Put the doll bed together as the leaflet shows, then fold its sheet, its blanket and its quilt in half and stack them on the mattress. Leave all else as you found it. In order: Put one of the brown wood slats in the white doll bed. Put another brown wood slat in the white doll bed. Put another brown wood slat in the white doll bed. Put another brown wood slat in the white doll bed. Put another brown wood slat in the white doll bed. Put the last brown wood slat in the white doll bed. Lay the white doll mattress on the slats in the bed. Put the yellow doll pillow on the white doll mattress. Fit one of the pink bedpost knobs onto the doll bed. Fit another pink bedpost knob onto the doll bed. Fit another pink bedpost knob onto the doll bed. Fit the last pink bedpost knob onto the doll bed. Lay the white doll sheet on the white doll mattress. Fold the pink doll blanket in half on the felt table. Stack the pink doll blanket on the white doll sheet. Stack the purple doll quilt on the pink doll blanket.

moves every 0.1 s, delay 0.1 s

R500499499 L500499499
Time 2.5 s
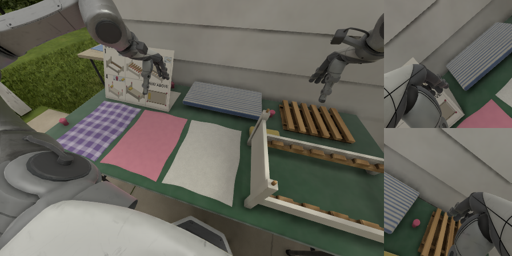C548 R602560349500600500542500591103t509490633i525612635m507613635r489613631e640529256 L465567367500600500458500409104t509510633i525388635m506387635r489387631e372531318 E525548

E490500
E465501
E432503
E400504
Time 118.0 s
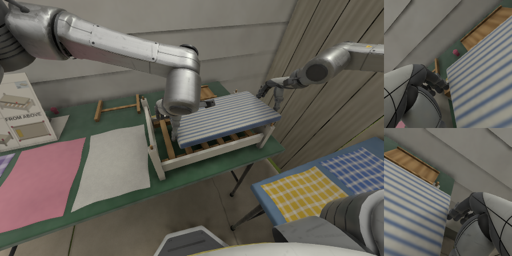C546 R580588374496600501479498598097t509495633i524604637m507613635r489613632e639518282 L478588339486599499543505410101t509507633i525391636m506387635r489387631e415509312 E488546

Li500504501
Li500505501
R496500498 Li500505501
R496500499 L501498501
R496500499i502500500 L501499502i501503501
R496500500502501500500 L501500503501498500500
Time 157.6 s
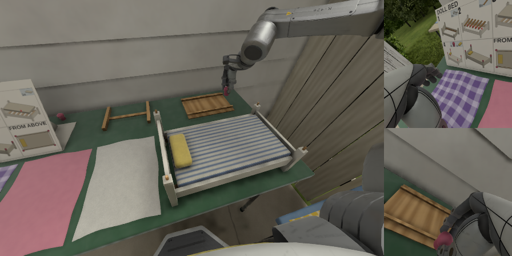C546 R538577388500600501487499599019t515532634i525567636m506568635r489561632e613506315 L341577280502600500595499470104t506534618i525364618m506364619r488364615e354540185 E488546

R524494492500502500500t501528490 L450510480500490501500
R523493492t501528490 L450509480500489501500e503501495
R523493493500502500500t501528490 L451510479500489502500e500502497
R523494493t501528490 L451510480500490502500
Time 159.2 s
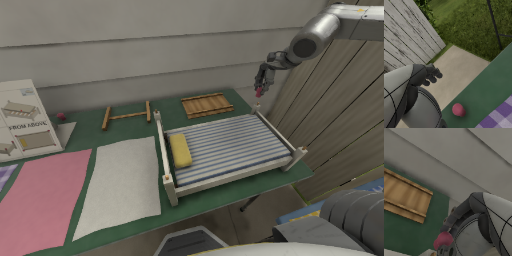C546 R570572377500600500497500600019t515531634i525567636m507568635r489561632e633511291 L270599250501600500600499509104t506534618i525364618m506364619r488364615e353538187 E488546

R506500497t501528490 L488502495e497500507
Rt501528490
Rt501528490
Rt501528490
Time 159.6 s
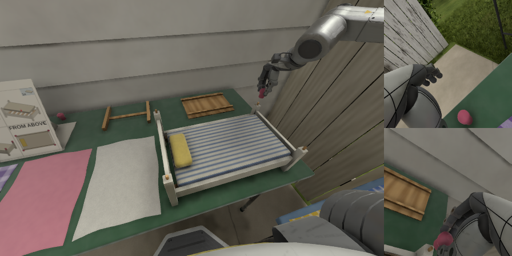C546 R573573376500600500497500600019t515531634i525567636m507568635r489561632e635511289 L265600248500600500599500510104t506534618i525364618m506364619r488364615e352537190 E488546

Rt501528490
Rt501528490
Rt501528490
R502500500t501528490 L502498500
R503500500t501528490
Rt501528490 L502498499
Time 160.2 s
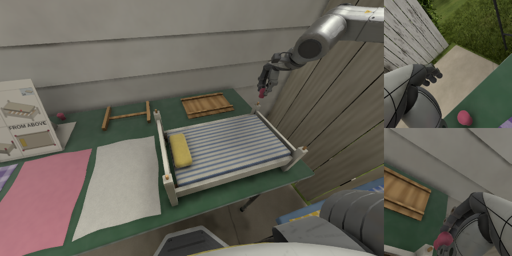C546 R573573377500600500497500600019t515531634i525567636m507568635r489561632e635511289 L265600248500600500599500510104t506534618i525364618m506364619r488364615e352537190 E488546

Rt501528490
Rt501528490 L501498499
Rt501528490
Rt501528490 L501499500t500497503i500504503m500504503r500503503
R501500499t501528490 L500501499t500493507i500507506m500507506r500507506
R501501499t501528490 L500503499t501489507i500510508m500510508r500510508
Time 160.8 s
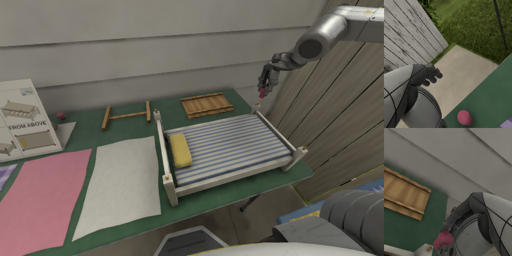C546 R573573377500600500497500600019t515531634i525567636m507568635r489561632e635511289 L265600248500600500599500510104t506533619i525365619m506365620r488364616e352537190 E488546

R501501499t501528490 L499505499t501488506i500511508m500510508r500511508
R501502500t501528490 L498506499i500511508m500511508r500511507
R501503500t501528490 L498507499i500511507m500511507r500510507
R501503499t501528490 L499506499t500497500i500511506m500511505r500510505e497495506
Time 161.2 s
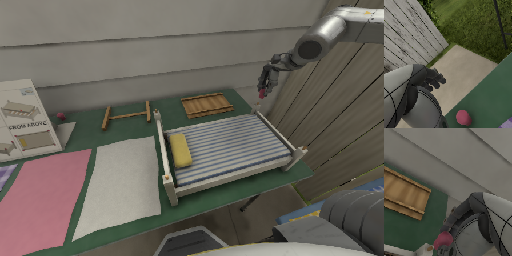C546 R573573377500600500497500600019t515531634i525567636m507568635r489561632e635512289 L264602248500600500599500510104t507521627i525376628m506376629r489376625e352537191 E488546

R501503499t501528490 L499507499t500496502i500511504m500511503r500511503e497484510
R501504499t501528490 L498507498t501493504i500511502m500510501r500511501e497474515
R501504500t501528490 L498507499t501491504i500510500m500510500r500510501e497475518
R501504500t501528490 L500507500t501490503i500509500m500510500r500510500e497481517
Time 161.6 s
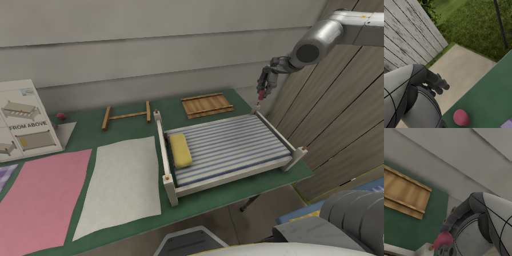C546 R573575377500600500497500600019t515531634i525567636m507568635r489561632e635512290 L263607248500600500599500510104t508516630i525391636m506391635r489390631e351531195 E488546

R501504499t501528490 L500508499t502490502i500509500m500511500r500510500
R500503499t501528490 L500508499t501493500i500510500m500511500r500510500
R500503499t501528490 L500508499t501492500i500510500m500510500r500505500
R501503499t501528490 L501508499500499500500t501492500i500504500m500505500r500505500
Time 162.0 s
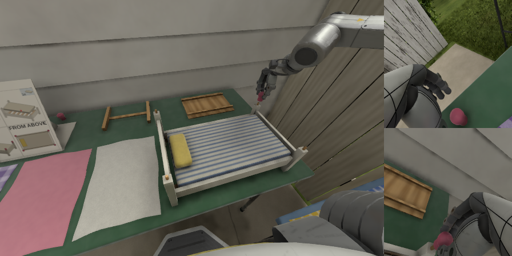C546 R573577377500600500497500600019t515531634i525567636m507568635r489561632e635512290 L262610248500600500599500510083t510503634i525404636m506405635r489404631e350525200 E488546

R501503499t501528490 L501507500t502490500i500504500m500503500r500505500
R501502500t501528490 L501506499t502490500
R501502500t501528490 L501506498t500498500i500503500m500502500
R501501499t501528490 L501504499t500488499i499508499m500505499
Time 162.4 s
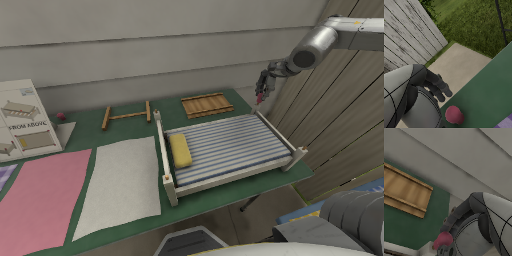C546 R573579377500600500497500600019t515531634i525567636m507568635r489561632e634512290 L262615248500600500599500511062t512490634i525412636m506412635r489411631e349524203 E488546

Rt501528490 L501502500t500498500i500499500m501500500
R501500499t501528490 L501501500t500496500i500500499m501500500
Rt501528490 Lt500502500i500496500m500497500
Rt501528490 Li500498500m500499500
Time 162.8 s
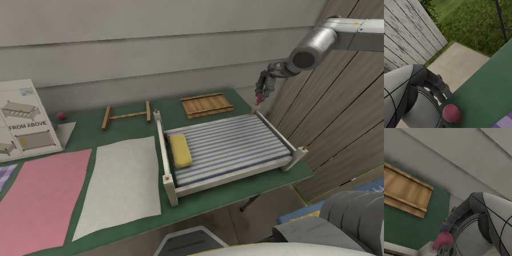C546 R573579377500600500497500600019t515531634i525567636m507568635r489561632e634512291 L262617248500600500599500511055t513485634i525415635m507414635r489412631e349524205 E488546

Rt501528490 L502498499
Rt501528490
Rt501528490 Lt500499500
Rt501528490 Lt501496500i500504500m500504500r500504500
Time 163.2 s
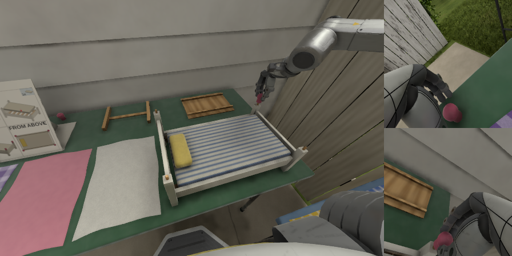C546 R573579377500600500497500600019t515531634i525567636m507568635r489561632e634512291 L262617248500600500599500511057t513486634i525413635m507413635r489412631e349524205 E488546

R501500499t501528490 Lt501495500i500505500m500505500r500505500
R501501499t501528490 Li500505500m500505500r500505500
R502502499t501528490 Lt501496500i500505500m500505500r500505500
R502503499t501528490 Li500505500m500505500r500505500
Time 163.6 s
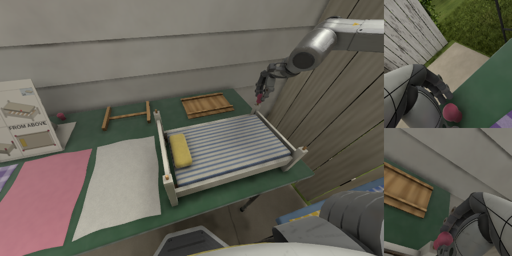C546 R573579377500600500497500600019t515531634i525567636m507568635r489561632e634512291 L262617248500600500599500511048t513481634i525418635m507418635r489417631e349524205 E488546

R501503499t501528490 Lt500497500i500505500m500505500r500505500
R501503500t501528490 Lt500497500i500504500m500505500r500505500
R501503500t501528490 Lt501497500i500504500m500505500r500505500
R502503499t501528490 Lt501497500i500504500m500505500r500505500
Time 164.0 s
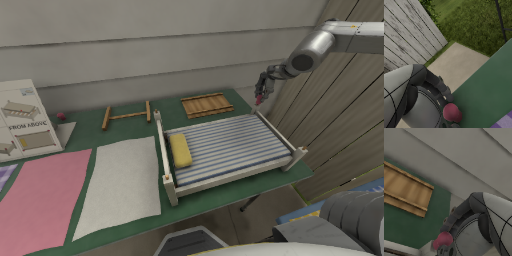C546 R573581377500600500497500600019t515531634i525567636m507568635r489561632e634513291 L262617248500600500599500511038t514478634i525424635m507424635r489423631e349524205 E488546

R502503499t501528490 Lt501497500i500504500m500505500r500505500
R502503500t501528490 Lt501497500i500504500m500505500r500505500
R501503500t501528490 Lt501497500i500504500m500505500r500505500
R501503500t501528490 Lt501496500i500504500m500505500r500505500
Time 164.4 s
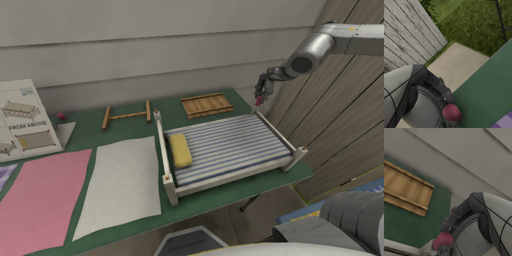C546 R573582377500600500497500600019t515531634i525567636m507567635r489561632e634513291 L262617248500600500599500511028t515474634i525429635m507431635r489430631e349524205 E488546

R502503500t501528490 Li500505500m500501500r500505500
R502503500t501528490 Lt500501500i500505500r500505500
R502504500t501528490 Lt500499500i500501500m500502499r500504500
R502504500t501528490 Lt501486497i499506498m500505498
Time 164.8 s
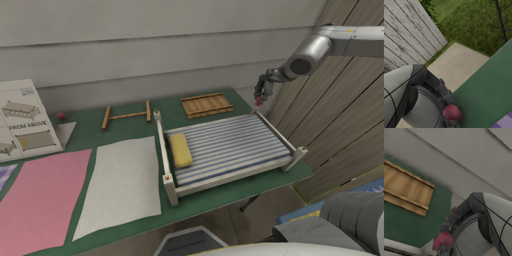C546 R573583377500600500497500600019t515531634i525567636m507567635r489561632e634513292 L262617248500600500599500511024t515473634i525433636m507433636r489435631e349524205 E488546

R502505500t501529490 Lt502476493i499510496m500507497
Rt501529490 Lt502477494i499511496
R502506500t501529490 Lt502479494i498512496m499509497r500501500
Rt501529489 Lt502480494i498513496
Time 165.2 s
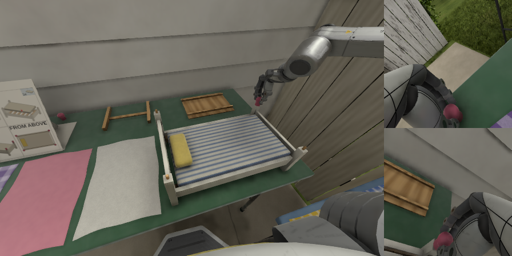C546 R573583377500600500497500600019t515531634i525566635m507567635r489561632e634513292 L262617248500600500599500511021t515470633i525433635m507433635r489438631e349524206 E488546

Rt501529489 Lt502480494
Rt501529489 Lt502480494
Rt501529489 Lt502480494
Rt501529490 Lt502479494
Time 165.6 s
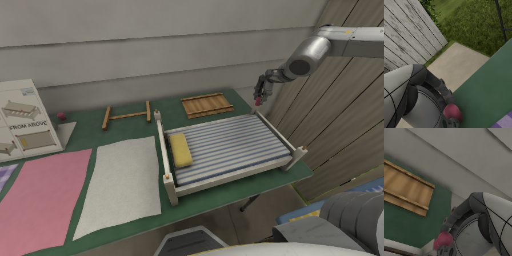C546 R573583377500600500497500600019t515531634i525566635m507567635r489561632e634513292 L262617248500600500599500511020t515470634i525433636m506434636r489439631e349524206 E488546

Rt501529490 Lt501479494
Rt501529490 Lt501479494
Rt501529490m500490497 L502498501t501480494
Rt501529490 Lt501480494
Rt501529490 Lt501480494
Rt501529490 Lt501480494
Rt501529490 Lt501480494
R502506499t502534487i497480492m499489495 Lt501480494
R502507499t502537485i497478491m499488495 Lt501480494
Rt503538484 Lt501480494
R502508499t503538484 Lt501480494
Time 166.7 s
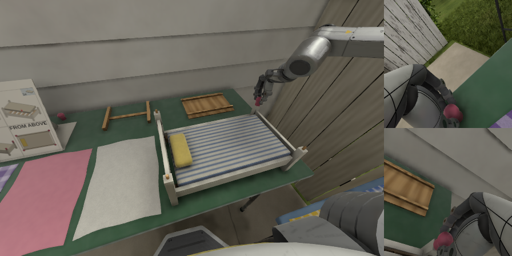C546 R573583377500600501497499600019t515531634i526565635m506567635r489561632e634513292 L263617248500600500599500511020t515470634i526434636m506434636r489439631e349524206 E488546

R502509500t503538484 Lt501480494
Rt505538483 Lt501480494i497513495
R502510500t505538483i494480491 Lt501480494
Rt505538483 Lt501480494i498513495
Rt504538483 Lt501480494
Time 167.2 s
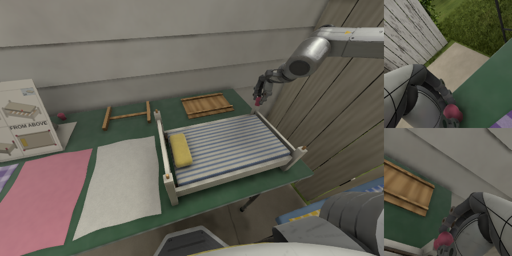C546 R573584378500600501497499600018t515531633i528565635m506567635r489561632e634513293 L263617248500600500599500511020t515470634i525433636m506434636r489439631e349524206 E488546

Rt504538483 Lt501480494
Rt505538483 Lt501480494
Rt504538483 Lt501480494
R503509500t504538483 Lt501480494
R503507500t504538483 Lt500480494
R503505500t504538483 Lt500480494m501508497
R503503500500501500500t504538483 Lt500480494
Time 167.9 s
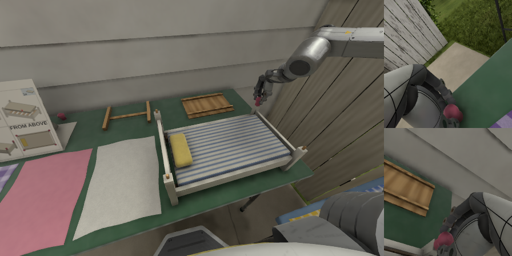C546 R573584377500600501497499600018t515531633i526565635m506567635r489561632e635513293 L263617248500600500599500511020t515470634i525434635m506434636r489439631e349524206 E488546

R503500500t505538483 Lt500480494
R502498500t505538483 Lt500480494
R502497500t504538484 Lt500480494
Rt504538484 Lt500480494
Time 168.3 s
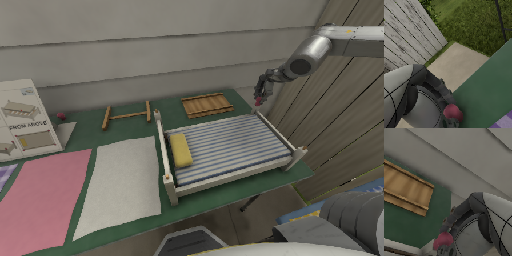C546 R573583377500600500497500600018t515531633i526565635m506567635r489561632e635513292 L263617248500600500599500511020t515470634i525434635m507434636r489439631e349524205 E488546

R502497499t504538484 Lt500480494
Rt504538484i496478491 Lt500480494
Rt504537484 Lt500480494
Rt504537484 Lt500480494
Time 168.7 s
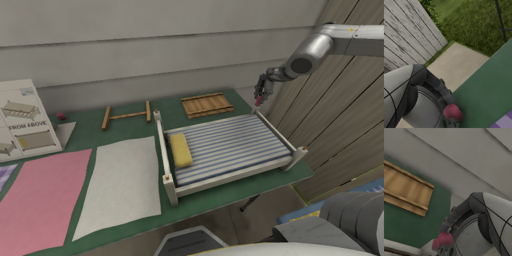C546 R573582377500600500498500600018t516532633i526566635m506567636r489561632e635513291 L262617248500600500599500511020t515470634i525434635m507434636r489439631e349524205 E488546

Rt504537484 Lt500480494
R501498500t504537484 Lt500480494
R501496500t504537484m500486494 Lt500480494
R502494500t504537484 Lt500480494
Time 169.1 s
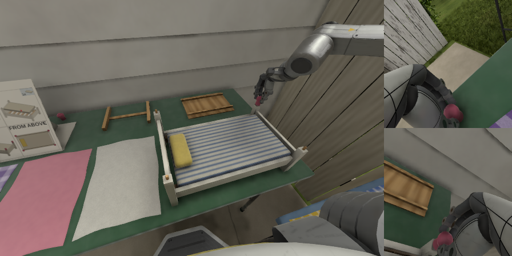C546 R573582377500600500498500600018t516532633i528565635m506568636r489561632e635513291 L262617248500600500599500511020t515470634i525434635m507434636r489439631e349524205 E488546

R502493500t505537484 Lt500480494
R501494500t505537484 Lt500480494
R501495500t505537484 Lt500480494
R501497499t505537484i494478490 Lt500480494
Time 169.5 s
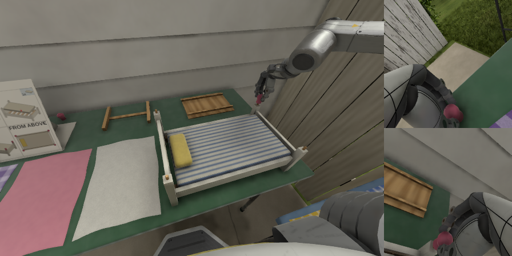C546 R573580377500600500498500600018t516532633i528565635m507568636r489561632e635513291 L262617248500600500599500511020t515470634i525434635m507434636r489439631e349524205 E488546

Rt505537484m499486493 Lt500480494
Rt505537484 Lt500480494
Rt505537484 Lt500480494
Rt505537484 Lt500480494
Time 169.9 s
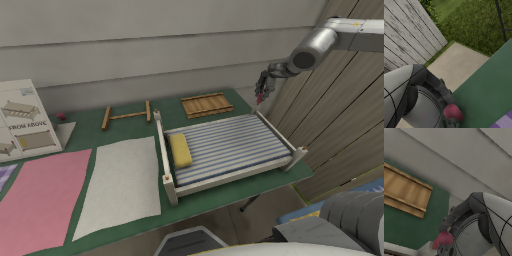C546 R573579377500600500498500600018t516532633i528566635m507568636r489561632e635513290 L262617248500600500599500511020t515470634i525434635m507434636r489439631e349524205 E488546

R500500499500500499500t505537484 Lt500480494
R500500499500500498500t505537484 Lt500480494
R500501499500500497500t505536484 Lt500480494
R500502499t505536484e496495504 Lt500480494
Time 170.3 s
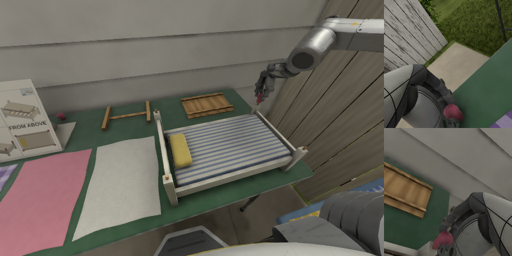C546 R573579377501600500498500600018t516532633i528566635m507568635r489561632e634512291 L262617248500600500599500511020t515470634i525434635m507434636r489439631e349524205 E488546

R500502499501500499500t506537484 Lt500480494
R501503499t506537484 Lt500480494
R502504499t506537484 Lt500480494
R502504500t506537484 Lt500480494
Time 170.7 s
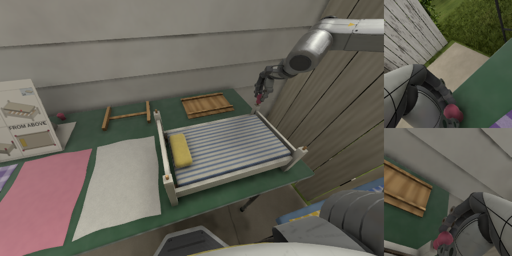C546 R573580377504600501498499600018t516532633i528565635m507568635r489561632e634511292 L262617248500600500599500511020t515470634i525434635m507434636r489439631e349524205 E488546

R501504500t506537484i494477490 Lt500480494
R501504500t506537484 Lt500480494
R502504500t506537484 Lt500480494
R502503500t506537484 Lt500480494
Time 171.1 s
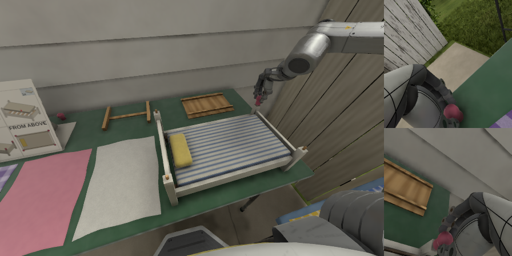C546 R572582377504600501498499600017t516532633i529565635m507568635r489561632e633512292 L262617248500600500599500511020t515470634i525434635m507434636r489439631e349524205 E488546

R502503500500500500500 Lt501480494m499509496
Lt501480494
R501501500 Lt501480494
Lt501480494
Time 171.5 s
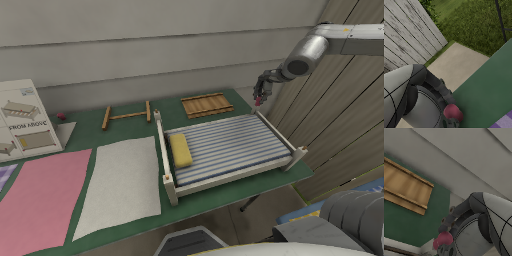C546 R573583377504600501498499600017t516532633i529564635m507568635r489561632e633512293 L263617248500600500599500511020t515470634i525434635m506434636r489439631e349524205 E488546

Lt500480494
Lt500480494
R502501500 Lt500480494
Lt500480494
R502502500 Lt500480494
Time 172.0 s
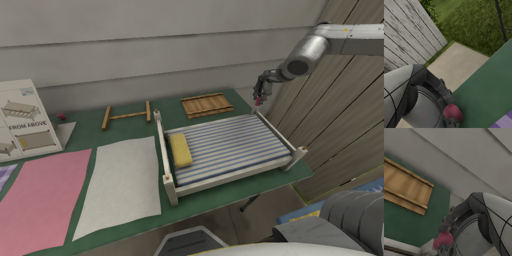C546 R573583377504600501498499600017t516532633i529564635m507568635r489561632e633512293 L263617248500600500599500511020t515470634i525434635m506434636r489439631e349524205 E488546

R502504500 Lt500480494
R502505500 Lt500480494
R502507500 Lt500480494
R502508500 Lt500480494
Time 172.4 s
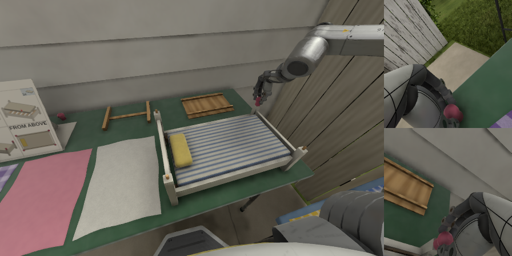C546 R573583377504600501498499600017t516532633i529564635m507568635r489561632e633512293 L263617248500600500599500511020t515470634i525434635m506434636r489439631e349524206 E488546

R502510500 Lt500480494
R502511501 Lt500480494
R502512500t504537483i493481491m499487495 Lt500480494
Rt504538483 Lt500480494
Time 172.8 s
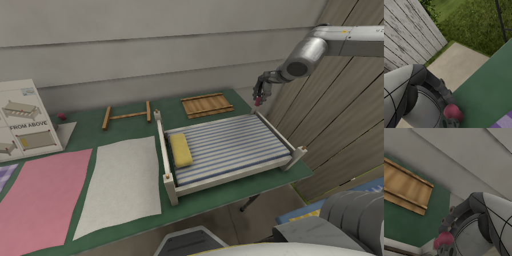C546 R573584377504600502498498600017t516532633i529564635m506568635r489561632e633512294 L263617248500600500599500511020t515470634i525434635m506434636r489439631e349524206 E488546

Rt504537483 Lt500480494
Rt504538483 Lt500480494
Rt504538483 Lt500480494
Rt504538484 Lt500480494
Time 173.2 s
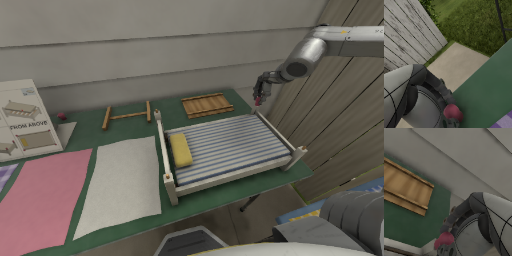C546 R572584377504600502497498600018t516532633i526565634m505567635r489561632e633512294 L263617249500600500599500511020t515470634i525434635m506434636r489439631e349524206 E488546

Rt504538484 Lt500480494
Rt504538483 Lt500480494
R504509500t504538483 Lt500480494
R504508500t504538483 Lt500480494
R503506501t504538483 Lt500480494
R503504500t504538483 Lt500480494
R503502500t504538483 Lt500480494
R503500500t504538483 Lt500480494
R503498500t504538483 Lt500480494
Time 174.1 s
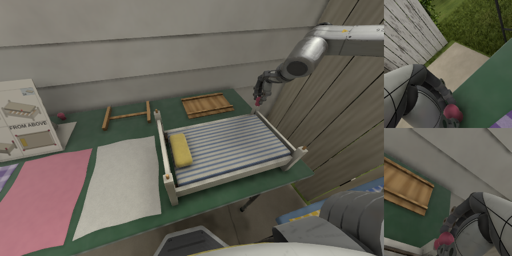C546 R572583377504600501497499600018t516532633i526565635m505567635r489561632e633512293 L263617248500600500599500511020t515470634i525434635m506434635r489439631e349524206 E488546

R503498500t504537484i496479492 Lt500480494
R503498500t504537484 Lt500480494
Rt504537484i496478491 Lt500480494
Rt504536484 Lt499480494
